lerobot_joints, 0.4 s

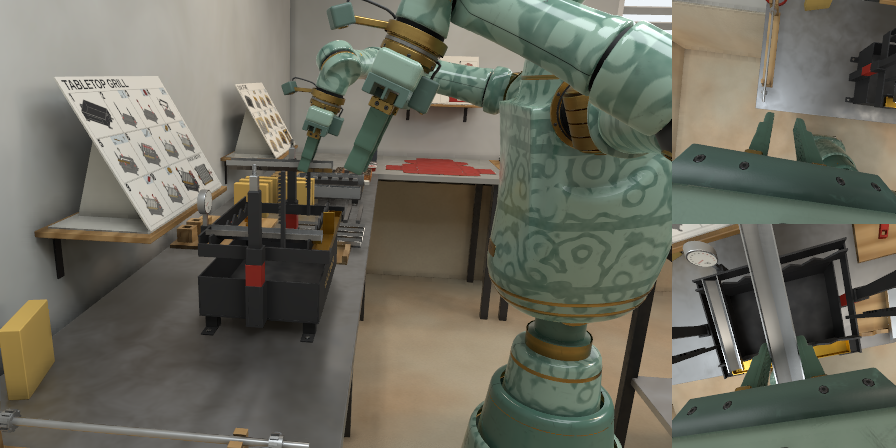R joints 109 21 -95 94 -127 101 43, 533 -60 301, 30 -1 -95, 0 -100 1, 36. L joints 77 90 -42 122 132 -118 -115, 397 431 388, 39 2 -92, -10 -99 -7, 28. Torso joints 342. Base. Camera 365 1053 484, 9 -96 -27, -99 -10 3
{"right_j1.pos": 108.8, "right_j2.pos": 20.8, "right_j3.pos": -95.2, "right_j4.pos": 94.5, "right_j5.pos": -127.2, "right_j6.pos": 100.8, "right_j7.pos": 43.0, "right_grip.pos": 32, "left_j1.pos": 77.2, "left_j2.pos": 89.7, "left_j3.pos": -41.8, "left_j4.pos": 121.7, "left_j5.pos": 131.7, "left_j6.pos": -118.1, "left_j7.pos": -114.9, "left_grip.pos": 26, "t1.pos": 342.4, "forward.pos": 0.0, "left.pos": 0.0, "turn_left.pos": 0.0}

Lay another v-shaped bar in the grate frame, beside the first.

{"right_j1.pos": 102.0, "right_j2.pos": 8.8, "right_j3.pos": -97.0, "right_j4.pos": 87.1, "right_j5.pos": -131.9, "right_j6.pos": 97.0, "right_j7.pos": 50.5, "right_grip.pos": 23, "left_j1.pos": 77.1, "left_j2.pos": 89.8, "left_j3.pos": -41.8, "left_j4.pos": 121.8, "left_j5.pos": 131.7, "left_j6.pos": -118.0, "left_j7.pos": -115.0, "left_grip.pos": 26, "t1.pos": 342.5, "forward.pos": 0.0, "left.pos": 0.0, "turn_left.pos": 0.0}
